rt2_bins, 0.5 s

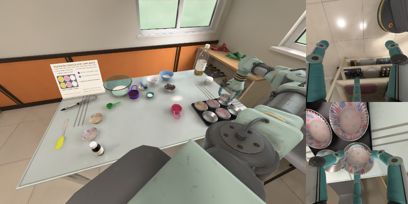R 162 -788 61, 0 0 -100, 40 -92 0, 71, tips 0 -44 147, 38 22 146, -37 21 147. L 67 621 141, 0 0 -100, -1 -100 0, 142, tips 0 82 147, 71 -41 147, -71 -41 147. Base. Head -40 45. Camera 83 -53 548, 54 -46 -70, -64 -77 0

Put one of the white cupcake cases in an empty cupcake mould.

0 128 128 121 128 128 128 114 128 115 130 143 137 131 113 137 131 128 128 128 128 128 128 0 128 128 128 128 128 128 128 128 128 128 128 128 128 128
